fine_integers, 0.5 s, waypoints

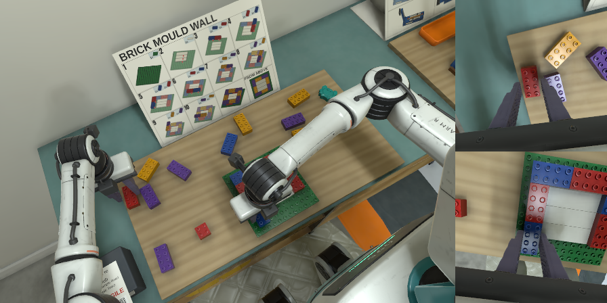R 349 64 47, 1 0 -100, -8 -100 0, 30. L 591 321 61, 0 0 -100, -19 -98 0, 38. Base. Camera 206 196 834, 39 -19 -90, -56 -83 -6
34880,6385,4669,-31374,1304,-84,3034,59078,32119,6121,-31233,2926,25,3834,0,0,0

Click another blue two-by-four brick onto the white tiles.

34854,6351,4773,-31406,1307,34,0,59209,32165,6014,-31245,2931,57,3834,-8,20,4
